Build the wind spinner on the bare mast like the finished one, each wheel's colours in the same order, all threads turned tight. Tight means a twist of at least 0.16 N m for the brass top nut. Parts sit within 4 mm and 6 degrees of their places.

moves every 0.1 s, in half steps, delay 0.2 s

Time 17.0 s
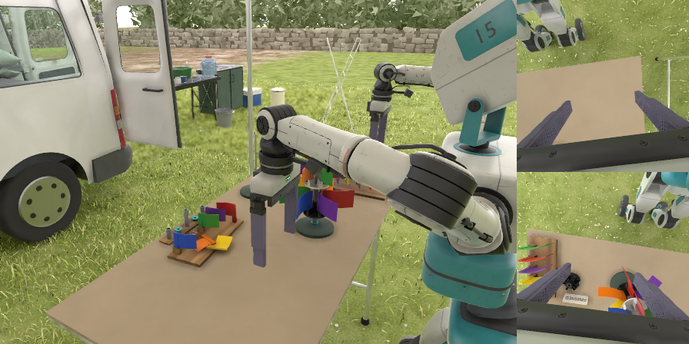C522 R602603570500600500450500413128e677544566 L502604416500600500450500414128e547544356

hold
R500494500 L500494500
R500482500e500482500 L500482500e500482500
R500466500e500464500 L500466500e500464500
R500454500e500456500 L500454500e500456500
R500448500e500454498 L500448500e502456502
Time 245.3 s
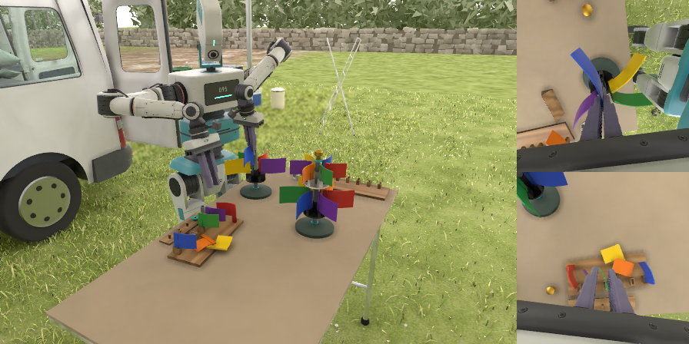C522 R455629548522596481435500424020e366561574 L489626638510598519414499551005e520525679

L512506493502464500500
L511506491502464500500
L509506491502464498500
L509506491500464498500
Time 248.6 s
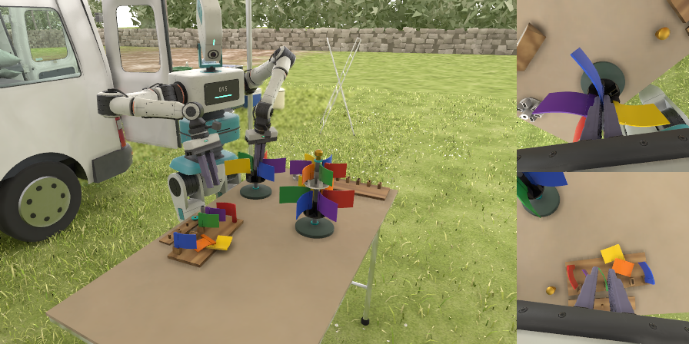C522 R455629548522596481435500424020e366560574 L495644636491597524407501463005e524534675

hold
hold
hold
L502500502500492500500
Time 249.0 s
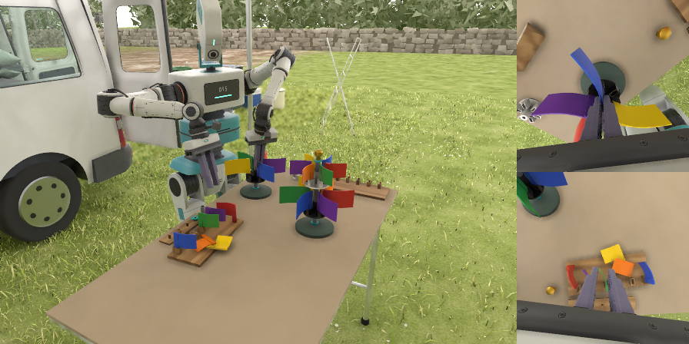C522 R455629548522596481435500424020e366560574 L495644636491597523407500463005e525534675

L504500502500484500500e513506507
L506500504502476500500e521510513
L506500504502470500500
L508500505500466500500e523504518
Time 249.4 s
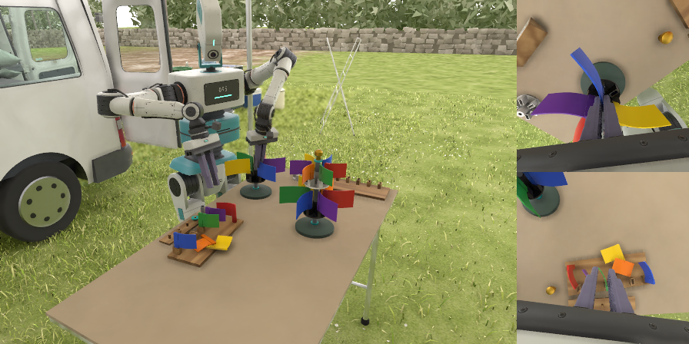C522 R455629548522596481435500424020e366561574 L496644636488597522412500452005e527535677

L509500507500466500500e530508522
L507500508500468500500e523504520
L507500508502466500500e519502519
L507500508502466500500e523506520
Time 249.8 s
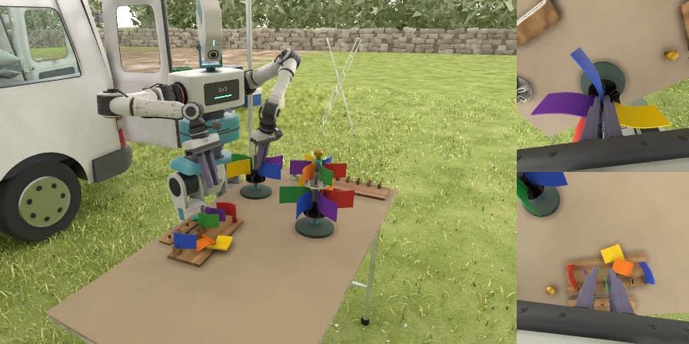C522 R455629548522596481435500424020e366561574 L497644638483597518427500431005e533535682

L507500508502468500500e521504521
L505500508502468500500e520502523
L505500508502468500500e520504523
L502500506502474500500e513500519
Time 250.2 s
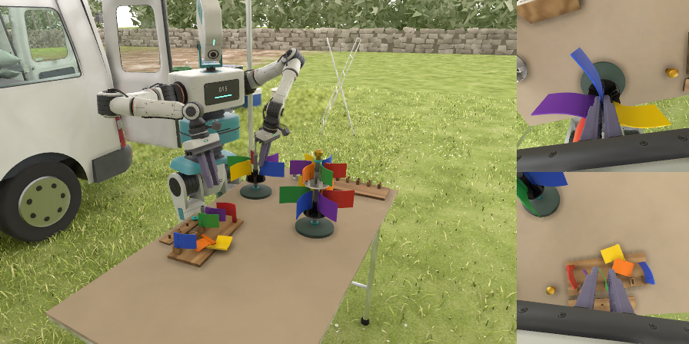C522 R455629548522596481435500424020e366560574 L499644639478597514448500415005e537536687

L502500506502482500500
L500500504500490498500
hold
hold
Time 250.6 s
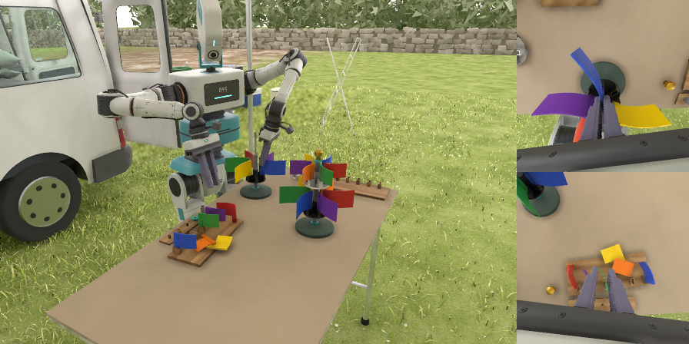C522 R455629548522596481435500424020e366561574 L499644640477597510461501408005e539536690

hold
L500500500500500500515
hold
hold
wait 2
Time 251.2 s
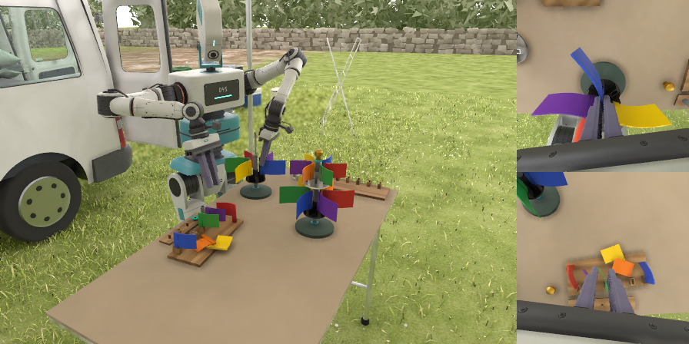C522 R455629548522596481435500424020e366561574 L499644640477597510461500408005e539535690

hold
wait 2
L500476500
L500448500
L502422500500500498500
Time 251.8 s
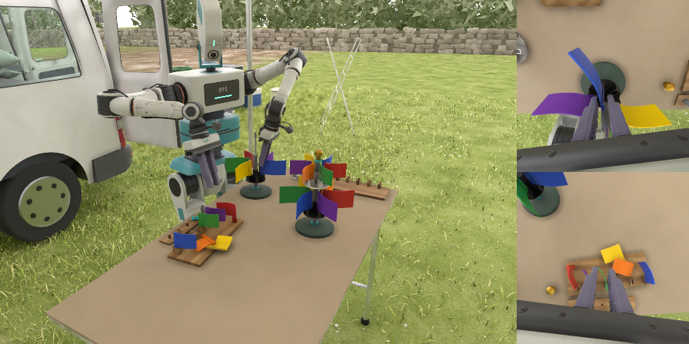C522 R455629548522596481435500424020e366561574 L499644640477597510461501408020e539534690

L502406498498500494500
L502398498497500492500
L502396500497500490500
L502398498495500488500
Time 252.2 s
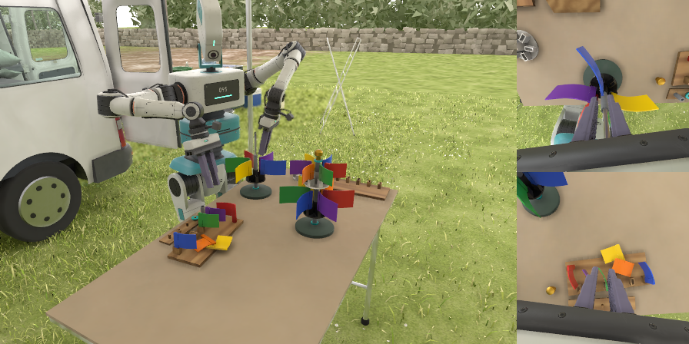C522 R455629548522596481435500424020e366561574 L499625640480598509462500408020e536524698

L496400500495498488500
L484402505495498486500
L469414512495500486500
L445452524495500484500
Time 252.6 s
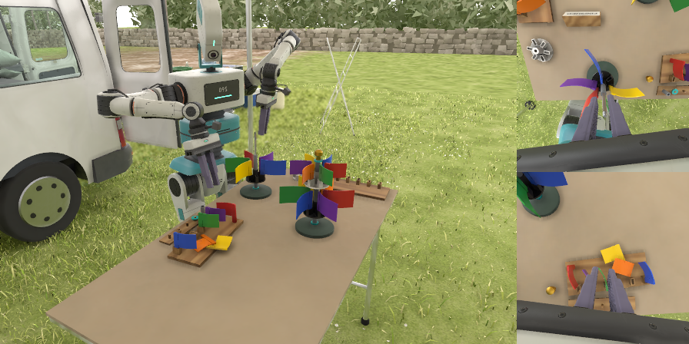C522 R455629548522596481435500424020e366561574 L499602640489599505462500407020e529513706

L430498529495498484500e440456508
L442546524495498484500
L465582514493500484500
L486598505493500488500
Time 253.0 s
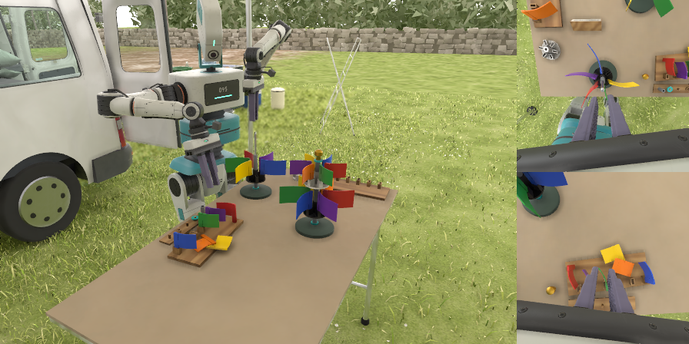C522 R455629548522596481435500424020e366561574 L487596645502600500463500407020e517503707

L498602500495500490500
L502602500495500490500
L502596500495498490500
L502578500
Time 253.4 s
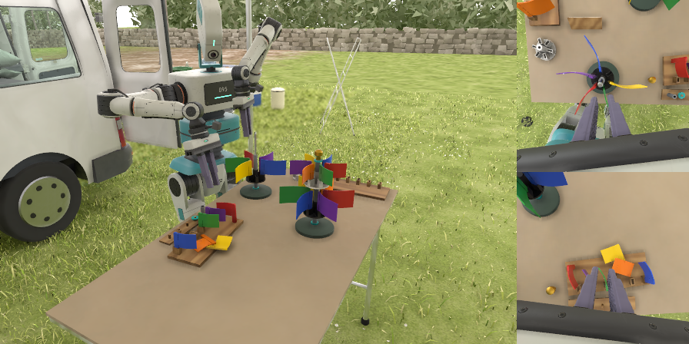C522 R455629548522596481435500424020e366561574 L484618646512599496464501407020e507504696

L502556500498500496500e473516460
L500530500
hold
hold
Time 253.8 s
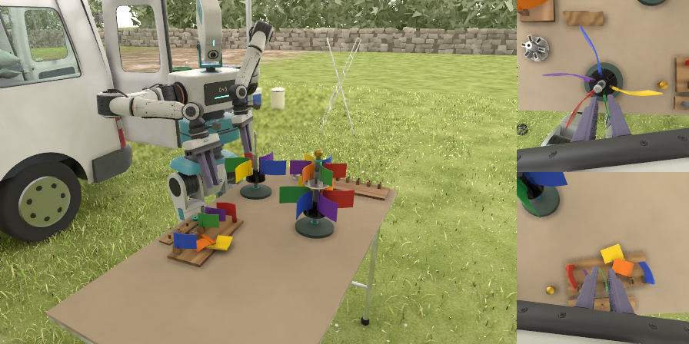C522 R455629548522596481435500424020e366560574 L484633647516598494464501407020e500507687

hold
hold
Le530512498
Le558526494
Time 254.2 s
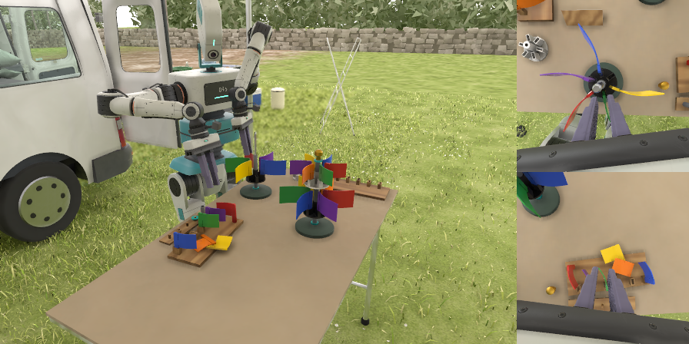C522 R455629548522596481435500424020e366560574 L484634647516598494464500407020e500507687

Le564532492
Le564538492
Le564544492
Le562548492
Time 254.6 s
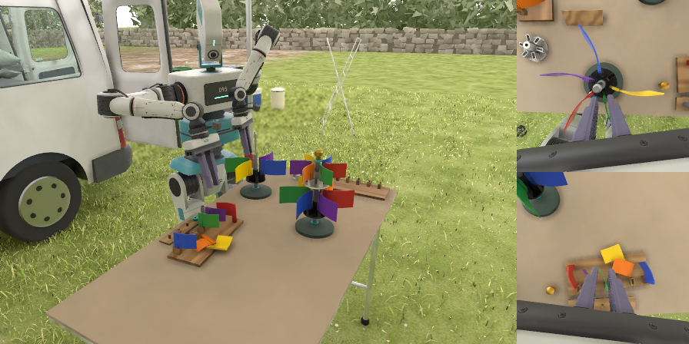C522 R455629548522596481435500424020e366560574 L484633646516598494464500407020e513514685

L500504500e553552490
L498520500500500498500e531546482
L498536500498500494500e502532472
L498542500e488520471
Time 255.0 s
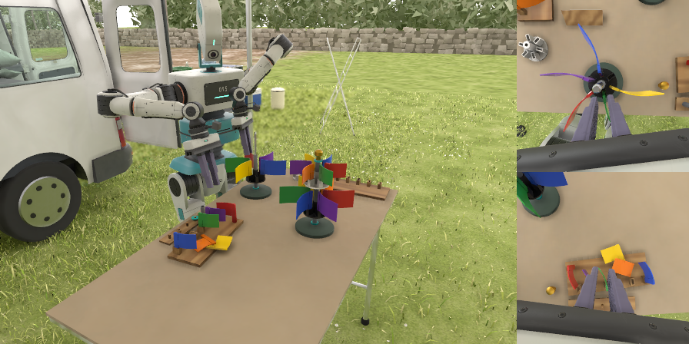C522 R455629548522596481435500424020e366561574 L484634646516598494464500407020e524525682

L498540502
L500524502
L500506500
hold
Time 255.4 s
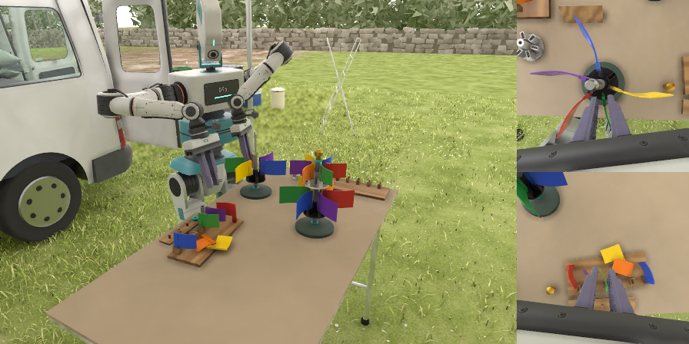C522 R455629548522596481435500424020e366560574 L484643647519598493464500407020e522529677

hold
L500500500500502500480
hold
hold
hold
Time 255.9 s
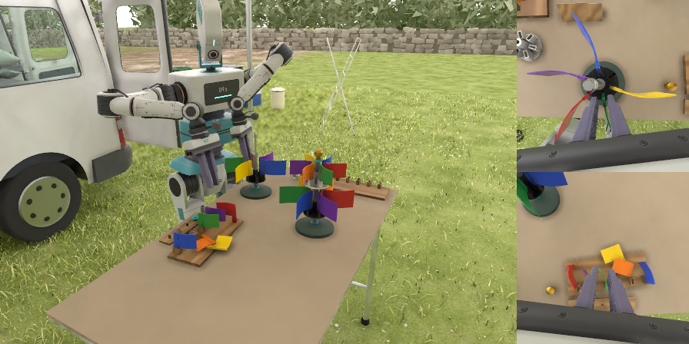C522 R455629548522596481435500424020e366560574 L484643647519598493463500407020e522528677

hold
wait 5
L500498500
L500494500
L500490500
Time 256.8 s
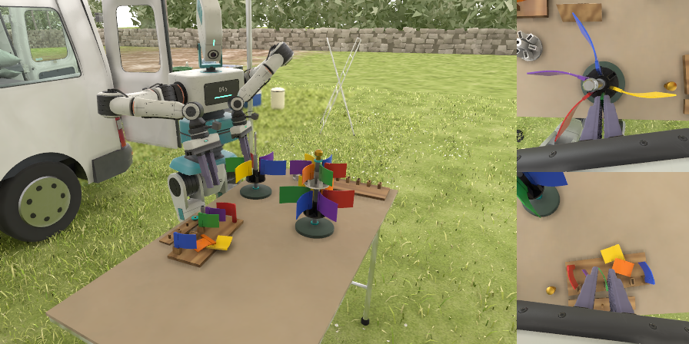C522 R455629548522596481435500424020e366560574 L484643647519598493463500407005e522528678

L500488500
L500488500
L500488500
L500490500
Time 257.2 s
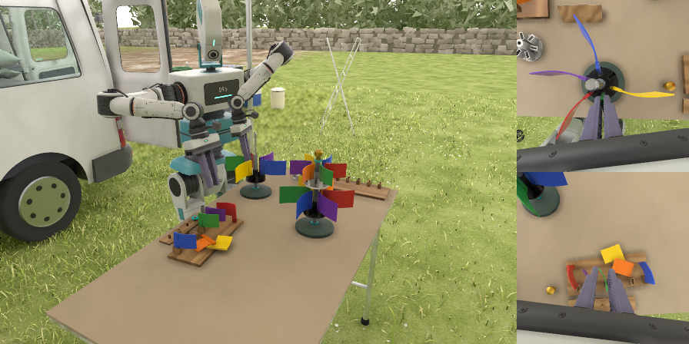C522 R455629548522596481435500424020e366560574 L484641647519598493464500407005e523527679

L500490500
L500490500
L500490500
L500490500
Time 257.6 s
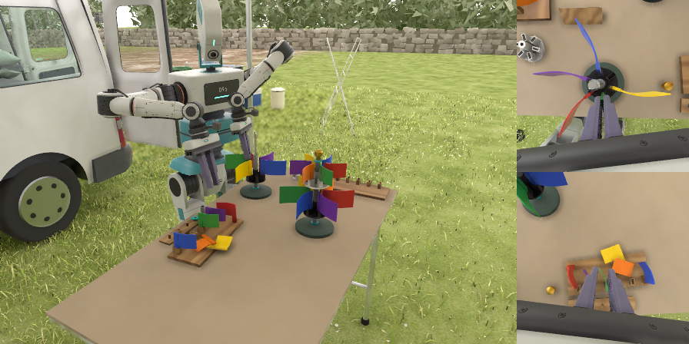C522 R455629548522596481435500424020e366560574 L484639647519598493463500407005e523526680

L500488500
L500488500
L500490500
L500492498
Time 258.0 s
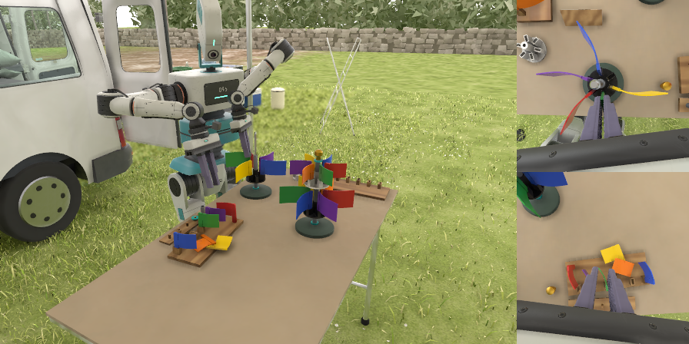C522 R455629548522596481435500424020e366560574 L484636647519598493463500407005e524525681

hold
L500500500
hold
hold
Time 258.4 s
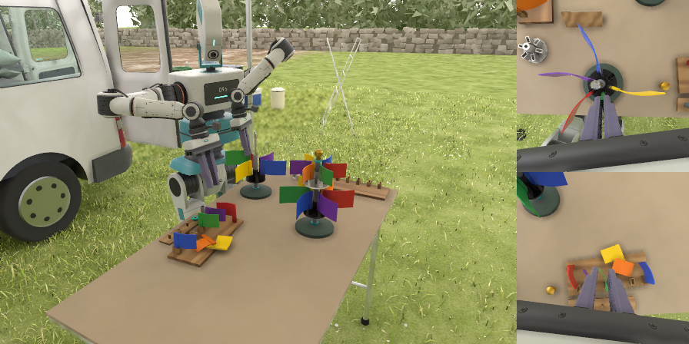C522 R455629548522596481435500424020e366560574 L484635646519598493463500407005e524525682

Le510512497
Le530540494
Le544558495
Le546570495
Le540574493
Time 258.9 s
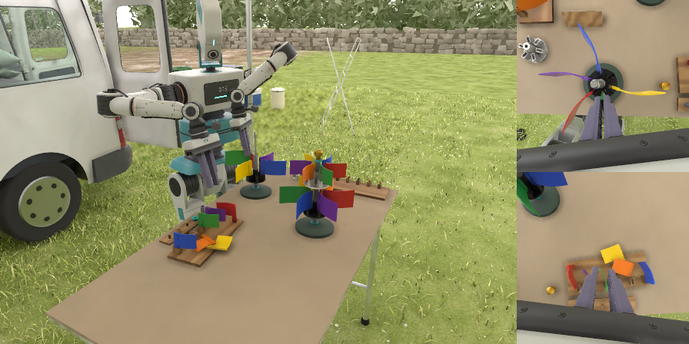C522 R455629548522596481435500424020e366560574 L484635647519598493463500407005e527528681

Le534574494
Le530576496
Le524578496
Le518582497
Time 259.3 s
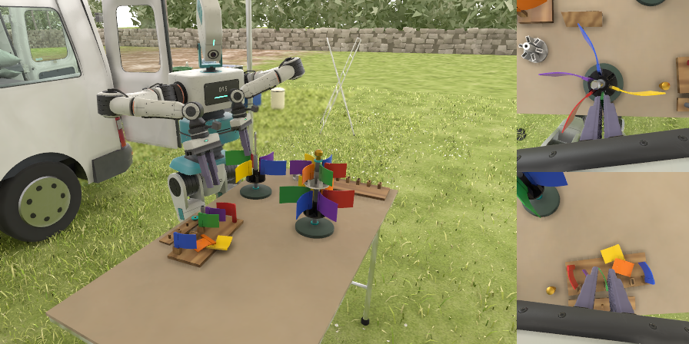C522 R455629548522596481435500424020e366560574 L484635647518598493464500407005e538549680

Le512580497
Le504550498
hold
hold
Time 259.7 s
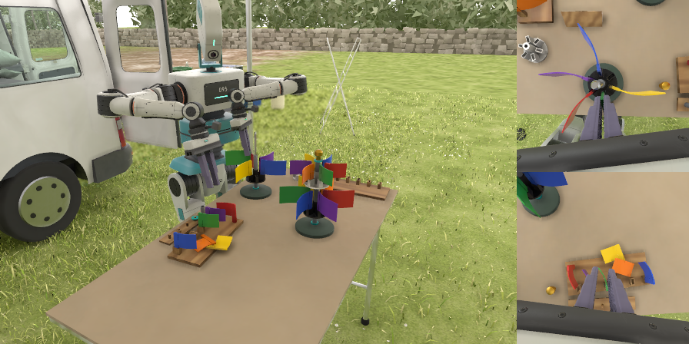C522 R455629548522596481435500424020e366561574 L484635646519598493464500407005e541564680

hold
L498478500500504500500
L494456498500510500500
L490452499498522500500
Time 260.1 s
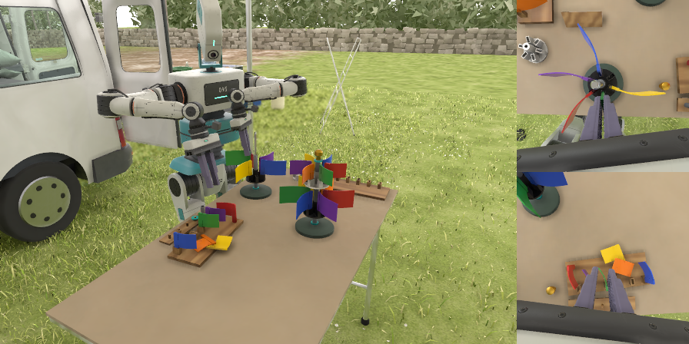C522 R455629548522596481435500424020e366561574 L484634647519598493463500407005e541564680

L486460497496532500500
L486468497496534502500
L484472497496536502500
L484474497496536500500
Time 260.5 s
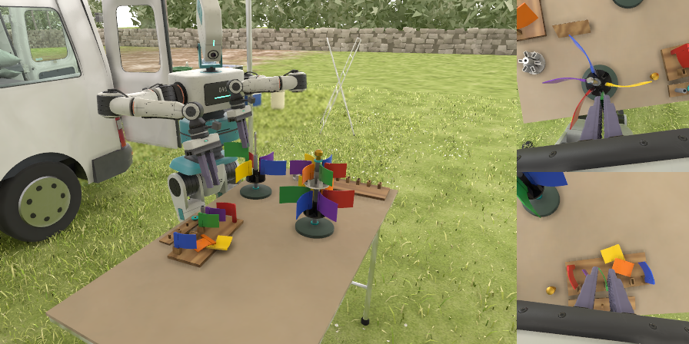C522 R455629548522596481435500424020e366561574 L481624646516598486444498417005e541558681

L484478497496536500500
L482478497498536502500
L484480497498536502500
L484480497496536500500
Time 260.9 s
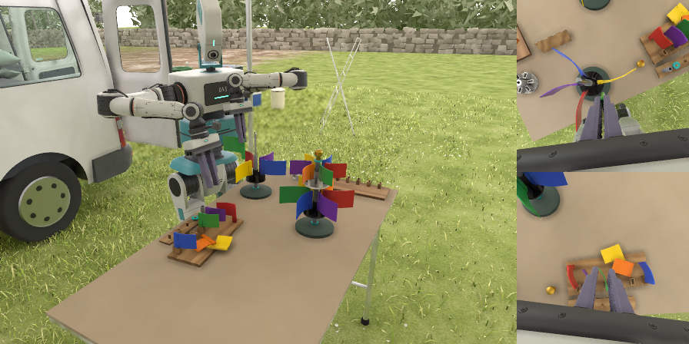C522 R455629548522596481435500424020e366561574 L478619645511597480425495434005e541557682

L484480497496536500500
L484482495496536502500
L483482493496536502500
L485482491496536500500
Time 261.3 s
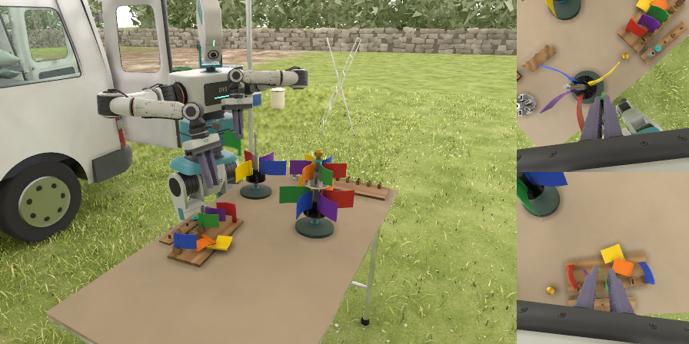C522 R455629548522596481435500424020e366561574 L473614645503597475408493461005e543557683

L487482489496536500500
L489482485498536500500
L491482483498536500500
L491482479496536500500
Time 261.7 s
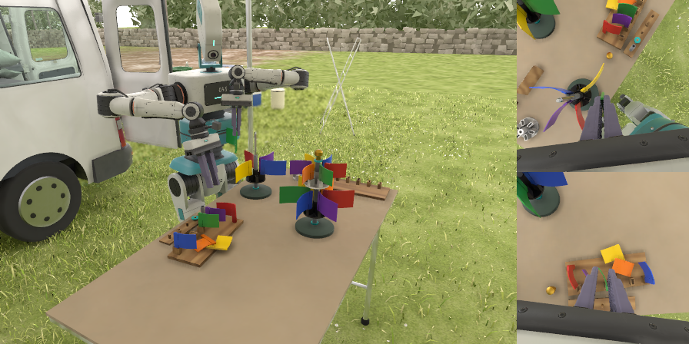C522 R455629548522596481435500424020e366561574 L471610642496596473401492488005e543557684

L494484474496536500500
L496484472496536500500
L496484470496536500500
L498484466498536498500
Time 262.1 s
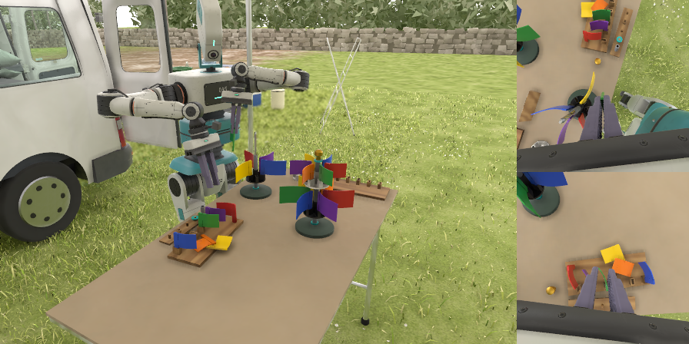C522 R455629548522596481435500424020e366561574 L469606637488595473402492516005e544559685

L499484460498536498500
L503484456496536498500
L505484454496536498500
L507484449496536498500
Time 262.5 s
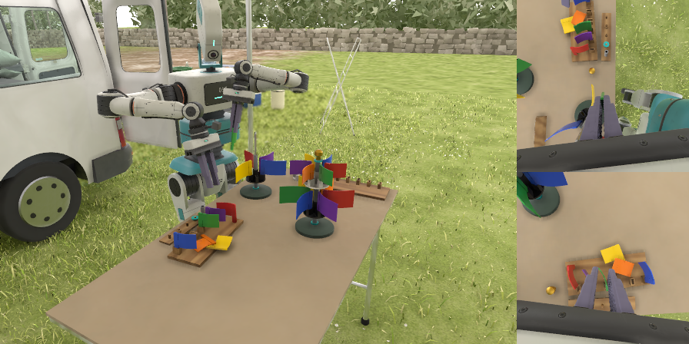C522 R455629548522596481435500424020e366561574 L469603628482595475410494543005e542561682

L508484445496536498500
L512486441498536496500
L514486437498536496500
L516486435496536496500
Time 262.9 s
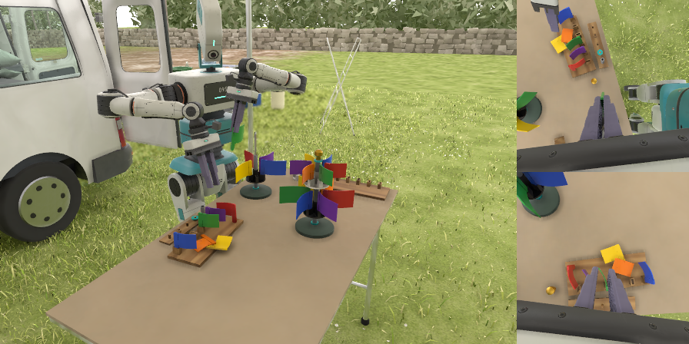C522 R455629548522596481435500424020e366561574 L471599616477595480425496566005e538561677

L516488439496534496500
L510492463496522498500
hold
hold
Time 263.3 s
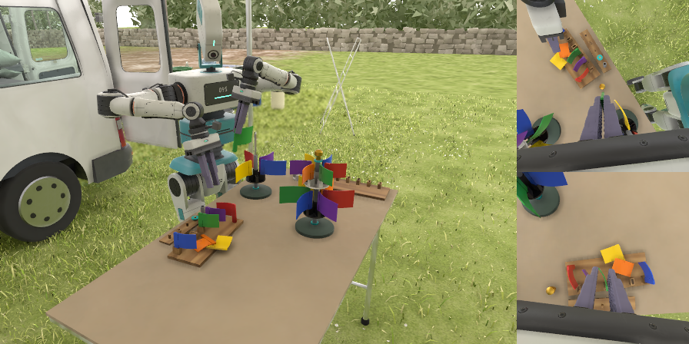C522 R455629548522596481435500424020e366561574 L474597604474595484443498582005e532560672

hold
L506498478500516498500
L513496457500532496500
L515496455500536496500
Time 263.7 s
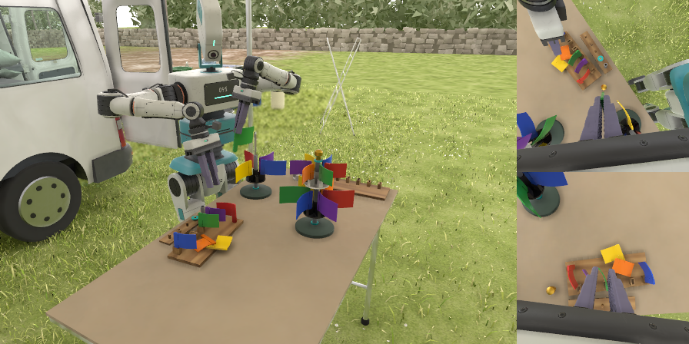C522 R455629548522596481435500424020e366561574 L474596602474595484447499585005e531559671

L515498463498536496500
L514500471496536496500
L515504479496536496500
L515506485498536496500
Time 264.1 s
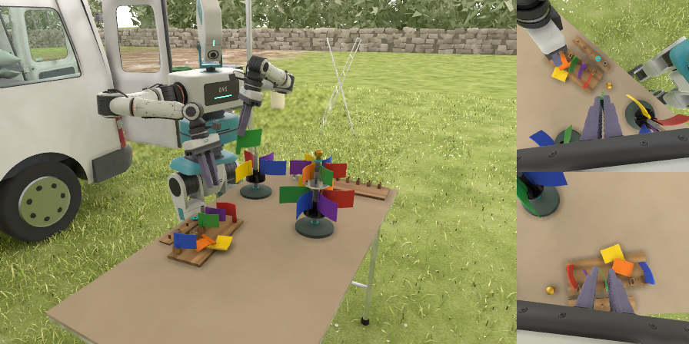C522 R455629548522596481435500424020e366561574 L477596594473596491470500595005e524558666

L513508491498536496500
L512510497498536496500e483490493
L512512503498536498500e492490499
L513514509498536498500
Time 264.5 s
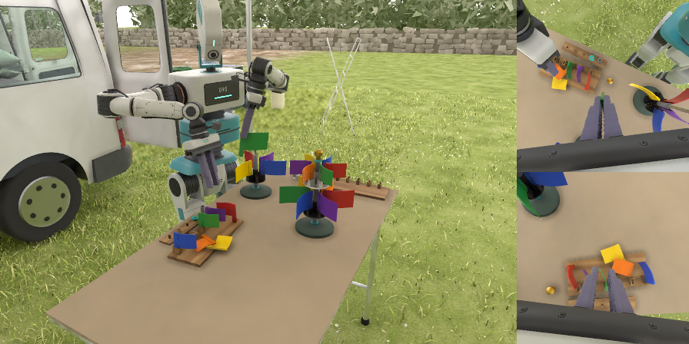C522 R455629548522596481435500424020e366561574 L481598592473596498501503600005e517556662

L513518515498536496500
L513520521498536496500
L512520527500536498500e517504509
L512522533500536498500e523500512
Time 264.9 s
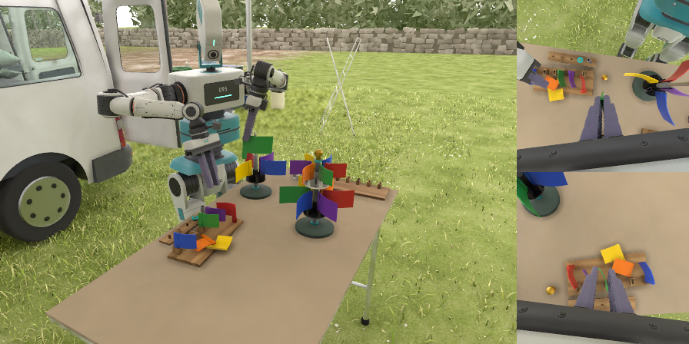C522 R455629548522596481435500424020e366561574 L484602595475597503529504596005e518557663

L510524535500536496500e525506516
L511526541500536496500e529512518
L511528545500536498500
L509528547500536498500
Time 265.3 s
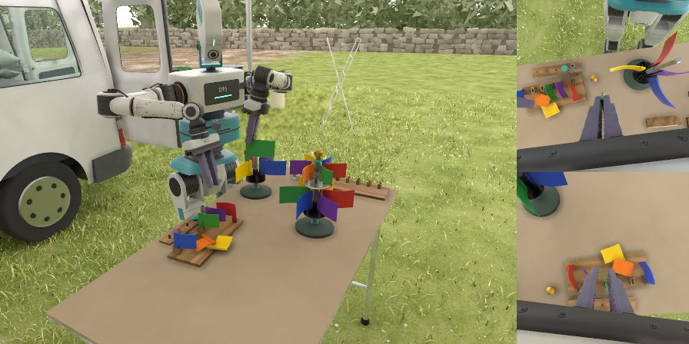C522 R455629548522596481435500424020e366561574 L486607603480598509554504584005e524558666

L509528549500536498500
L510530551500536498500e530500522
L512532551500536498500e530492526
L511530549500536498500e528504524
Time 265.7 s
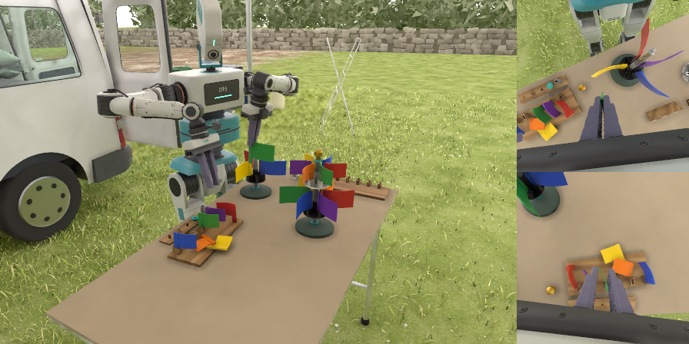C522 R455629548522596481435500424020e366561574 L488614614484598513576503565005e532561671

L511532549500536498500
L509536549500536496500
L509538549500536496500
L511542547500536498500
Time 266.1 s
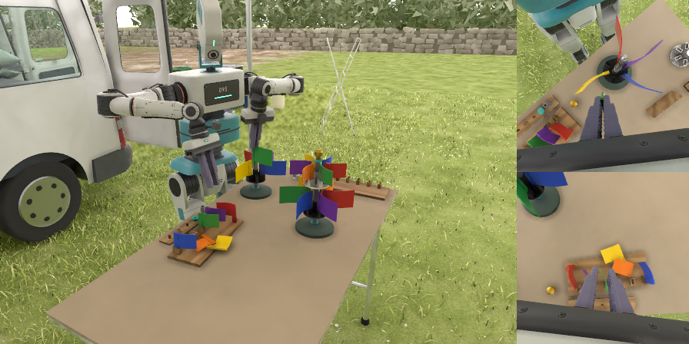C522 R455629548522596481435500424020e366561574 L491621625491598516591502542005e538563677

L511544545500534498500
L508548534500524498500
L503546520502514498500
L501526508
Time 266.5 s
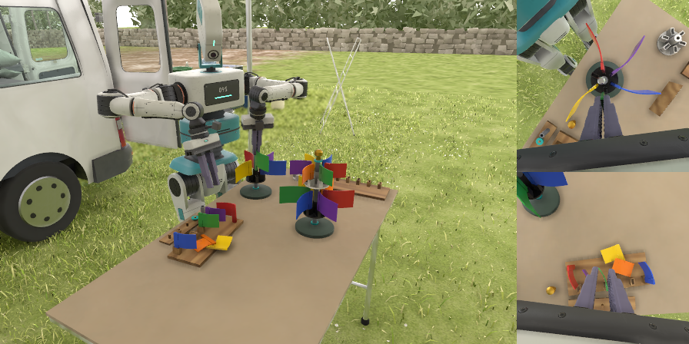C522 R455629548522596481435500424020e366561574 L493631634496599516598500519005e542568682

L500508502500502500500
hold
hold
hold
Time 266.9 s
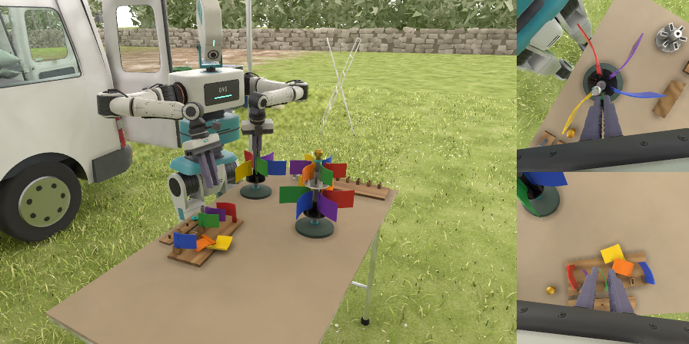C522 R455629548522596481435500424020e366561574 L493635635497598517599500515005e543570682

L502504498
L502508498
L500510500498500500500
L500510500
L500510500
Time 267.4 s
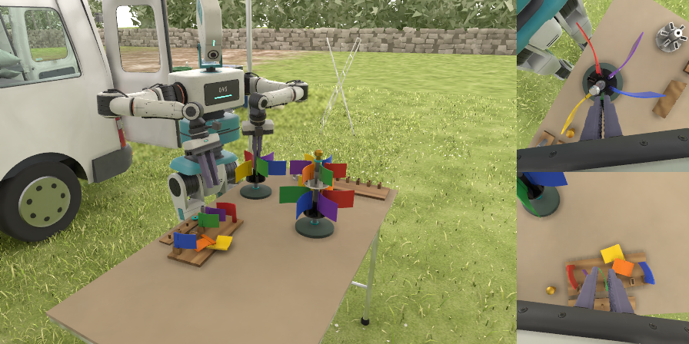C522 R455629548522596481435500424020e366561574 L493636635497598517599500516005e543571682

L500510500
L500512500
L500512500
L500510500
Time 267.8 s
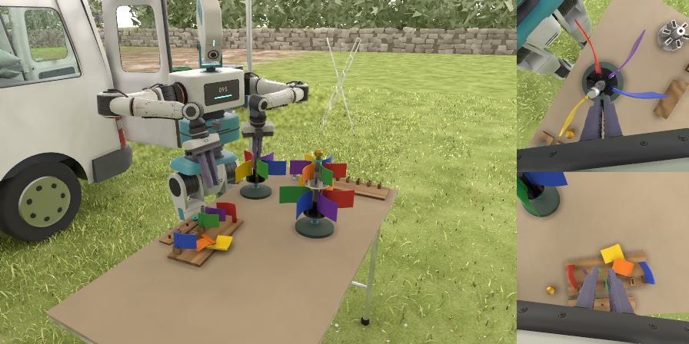C522 R455629548522596481435500424020e366561574 L493638635497599516599500516005e543572682

L500508500
L500510500
L500510500
L500510500
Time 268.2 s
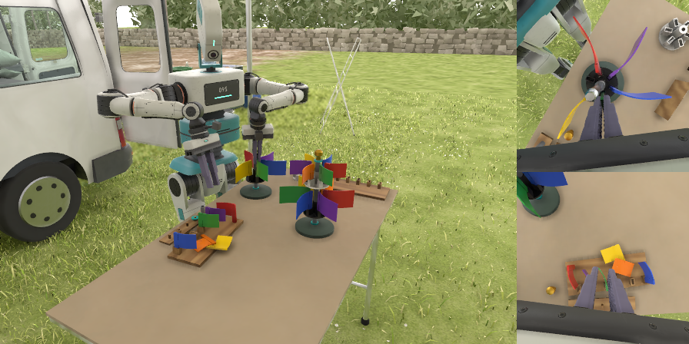C522 R455629548522596481435500424020e366561574 L493641635497599516599500516005e543573682

L500510500
hold
hold
hold
